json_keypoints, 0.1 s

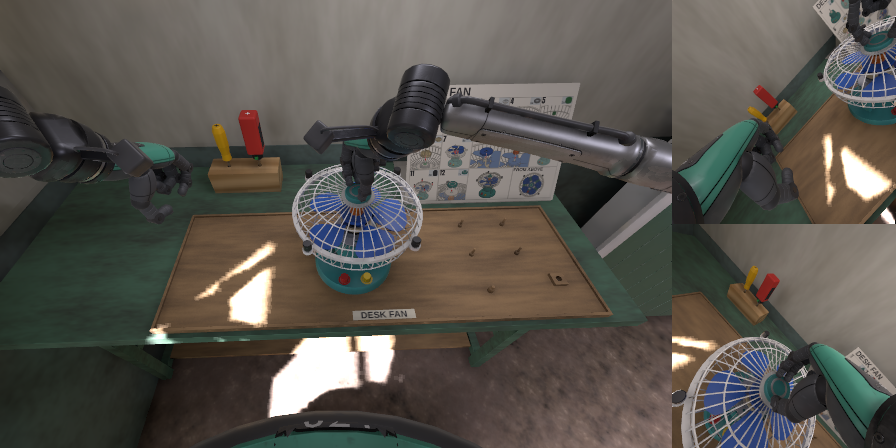R 466 -38 1079, 0 0 -100, 95 30 0, 26, tips 15 26 124, 24 67 125, 7 68 125, -10 40 66, -22 39 59. L 409 253 1090, 0 0 -100, -97 22 0, 14, tips 18 -26 107, 17 -68 108, 6 -43 74, -10 -40 66, -21 -39 59. Base. Head 0 49. Camera 87 0 1427, 64 0 -77, 0 -100 0
{"right": {"points": [465.6, -37.7, 1198.6, 443.8, -44.5, 1078.6, 488.1, -30.7, 1078.7], "thumb": [15.1, 25.7, 124.4], "index": [23.8, 66.5, 125.1], "middle": [6.6, 67.6, 124.7], "ring": [-10.1, 40.4, 65.8], "little": [-21.5, 39.1, 59.4]}, "left": {"points": [409.6, 252.4, 1210.1, 392.7, 256.5, 1090.1, 426.1, 248.8, 1090.0], "thumb": [17.7, -26.4, 106.8], "index": [17.4, -67.9, 107.8], "middle": [6.3, -43.5, 74.2], "ring": [-9.5, -40.3, 65.8], "little": [-21.1, -38.7, 59.1]}, "base": [0.0, 0.0, 0.000], "head": [0.000, 0.850]}

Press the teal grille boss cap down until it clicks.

{"right": {"points": [465.1, -38.4, 1191.3, 443.2, -45.4, 1071.4, 486.8, -31.7, 1071.3], "thumb": [14.5, 26.5, 124.6], "index": [23.9, 67.6, 125.3], "middle": [6.6, 67.2, 125.3], "ring": [-10.1, 40.4, 65.3], "little": [-21.2, 39.1, 59.4]}, "left": {"points": [410.1, 252.2, 1209.7, 393.3, 256.3, 1089.8, 426.4, 248.6, 1089.7], "thumb": [17.6, -26.5, 106.8], "index": [17.1, -68.3, 107.6], "middle": [6.3, -43.5, 74.3], "little": [-20.5, -38.8, 58.3]}, "base": [-0.1, -0.1, 0.000], "head": [0.001, 0.849]}
